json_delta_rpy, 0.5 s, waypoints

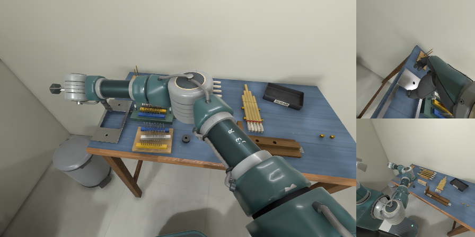R 648 195 53, 15 -8 -99, 97 -19 16, 70, tips 15 4 125, 24 89 125, 7 89 126, -10 41 65, -22 40 58. Base. Head -8 50. Camera 131 -11 513, 63 -9 -77, -14 -99 0

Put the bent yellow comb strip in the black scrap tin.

{"arm": {"position": {"x": 0.1, "y": -0.1, "z": 21.8}, "thumb": {"thumb_x": 0.0, "thumb_y": 0.3, "thumb_z": 0.0}, "index": {"index_x": 0.0, "index_y": -0.2, "index_z": 0.0}, "middle": {"middle_x": 0.0, "middle_y": 0.2, "middle_z": 0.0}, "ring": {"ring_x": 0.0, "ring_y": -1.0, "ring_z": 0.9}, "little": {"little_x": 0.5, "little_y": -1.1, "little_z": 2.1}}, "base": {"forward": 0.1, "left": -0.1, "turn_left": 0.0}}
